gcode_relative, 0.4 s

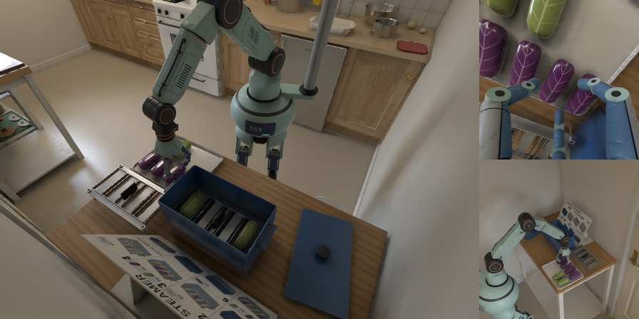R 443 -291 68, -2 -2 -100, 44 90 -3, 66, tips 0 -41 147, 36 21 147, -36 21 147. Base. Camera 1013 41 750, -68 -10 -72, -15 99 0

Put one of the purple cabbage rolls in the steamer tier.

G91 G1 X0.1 Y0.3 Z-30.3 A0.0 B0.0 C-0.3 S66.9
